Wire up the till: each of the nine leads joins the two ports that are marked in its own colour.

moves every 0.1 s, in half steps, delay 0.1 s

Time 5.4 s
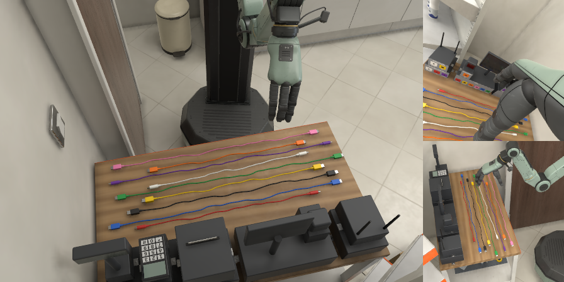C557 R545684404500600500493500400115t519487648i527625649m505626650r484626645e532696484

hold
Rm500498500
Ri497500500m500477498r500488501
Ri495500500m501448482r500451492
Ri493500499m502436455r502430465
Rm502455450r503441438
Rm502481465r503473446
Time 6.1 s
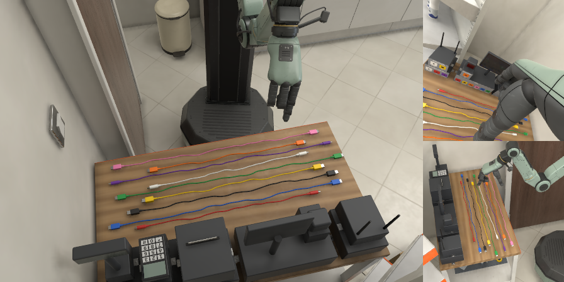C557 R545684404500600500493500400086t519487647i521622649m506562618r484562623e532696484

Rr501495471
Rm500498492r500500491
Ri500501500m500500494
R504514500t500503501i500497500m500500496r500500499
R510538502502500498500t500507501i500493500
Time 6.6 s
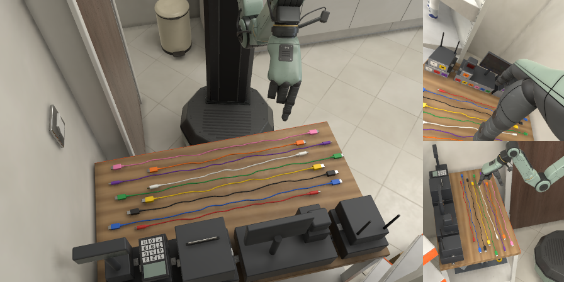C557 R545684404500600500493500400081t520487648i520621650m508553590r487548580e532696484

R514562507502502494500t500510501i500491500
R515578515502502490500t500511500i500491500
R507584530504502488500t500510500i500490500
R496582544503504484500t500510500i500490498
R486576557503504480500t500510500i500489492
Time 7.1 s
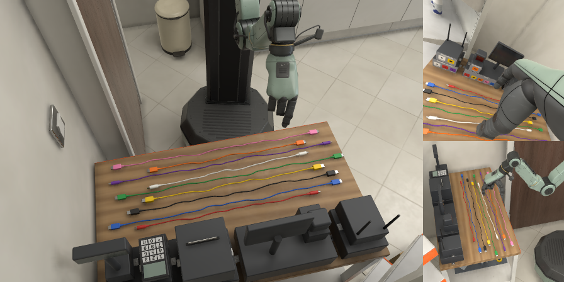C557 R548703409508600503492503400057t520502649i520605650m508553590r486548580e530706494

R478568565503502478500t500510495i501490486
R471560571503502476500t501511488i502491484
R467552573505502474500t501510484i502492489
R465544571505502476500t501507486i501491495
R466536565503500480500t501507491i501490499
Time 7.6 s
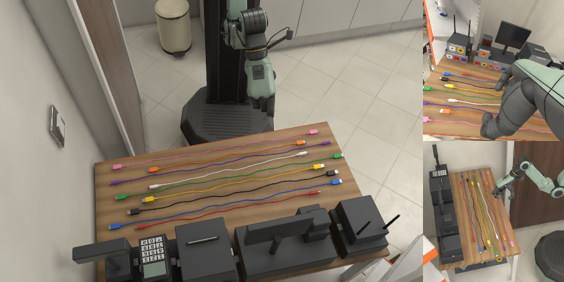C557 R542720428530595505490508401031t521520635i522588631m508553590r486548580e520722516

R472528557501500484500t501508496i501494500
R478520545502500488500t501510498i501495499
R485512529502500492500
Rt500503500i500498500
Rt500501500
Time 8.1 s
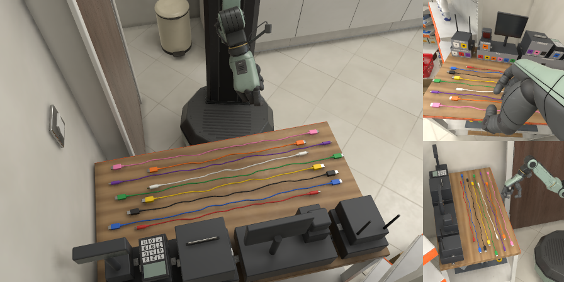C557 R536726440542591505491509401015t522532629i523579630m508552589r486548580e515729532

Rt500502500
Rt500500499i500498499
Rt500501500i500500499 B504500502
Rt500501500 B514500507
Ri500501500 B527500514
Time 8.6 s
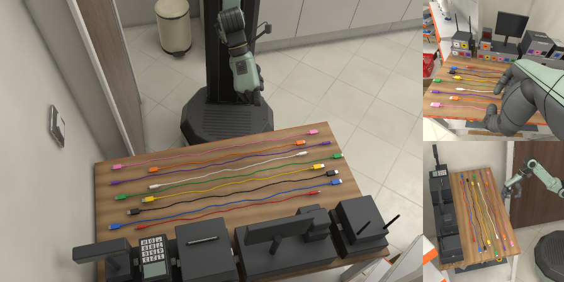C557 R537725439541591505492510401013t522533628i523578630m508552589r486548580e515729532

B538501521
B547501525
B551501526
R502500500 B551501526
B548501526
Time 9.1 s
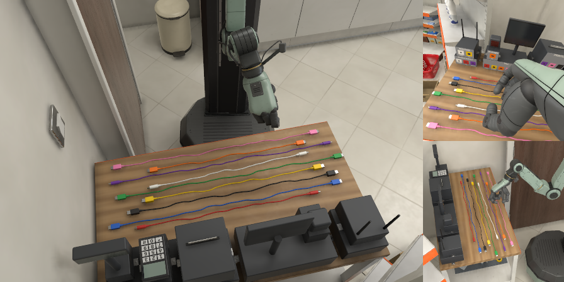C557 R548726417541591509500510400012t522534629i523579630m508552589r486548580e518729510

B541501522
B531501516
R498498504 B518500509
hold
hold
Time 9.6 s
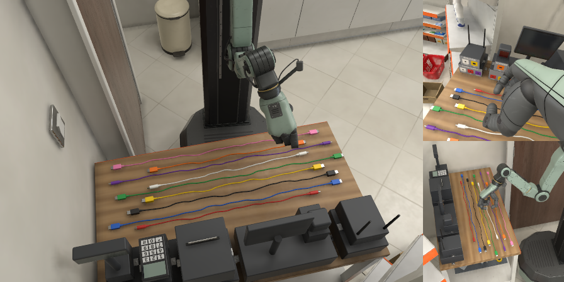C557 R558726402540591512506510401012t522534629i523579630m508552589r486548580e522729491

hold
hold
hold
hold
hold
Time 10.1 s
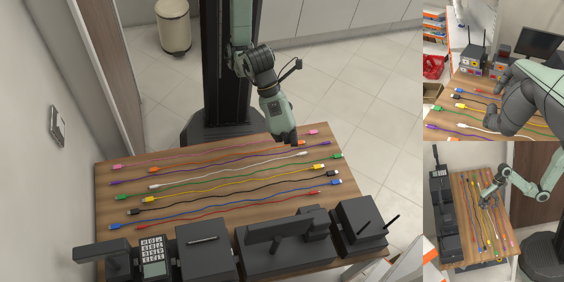C557 R558726403540591512506510401012t522534629i523579630m508552589r486548580e522729491

hold
R507498484t500502500i500498500
R517500461498498500500t500504500i500496500
R524508443496494500500t500501500i500500501
R530516435494492498500t501506498i501495498m500500499r500500498
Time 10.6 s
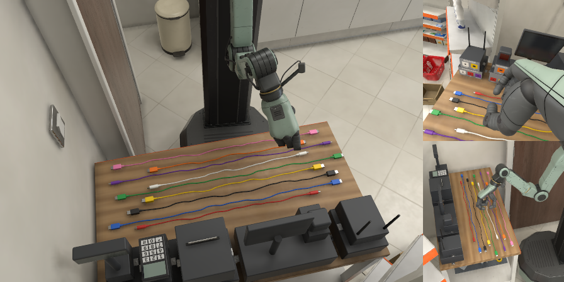C557 R560726397540591511508509401008t522537629i524576630m508552589r486548580e523728488

R533520431490490498500t500499500i500499500m500500501r500501500
R533522431490490498500t500500501m500500501
R534520437490492498500t500506497i501492497m500500498r500500499
R534518447492492498500t500499500i500499500m500501500r500500501
R531516461494494500500t500502499i500498499m500500499r500499500
